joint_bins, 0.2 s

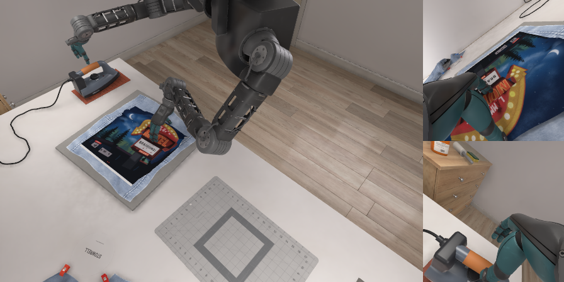R joints 52 51 -51 79 30 -89 81, 626 -483 185, -3 0 -100, 45 -89 -1, 66, tips 15 7 124, 21 88 126, 4 88 125, -12 88 122. L joints 35 10 -86 99 1 -109 112, 369 -33 25, 1 1 -100, -85 -53 -2, 96, tips 16 15 122, 21 -105 124, 4 -112 124, -13 -105 122. Torso joints 453. Base. Camera 466 851 986, -23 -59 -77, -93 36 1

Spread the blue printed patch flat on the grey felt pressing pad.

128 128 128 128 128 128 128 176 128 128 128 128 128 128 128 128 128 128 128 128 127 127 127 128 127 127 129 245 128 127 128 128 128 128 128 130 128 128 128 128 128 128 128 128
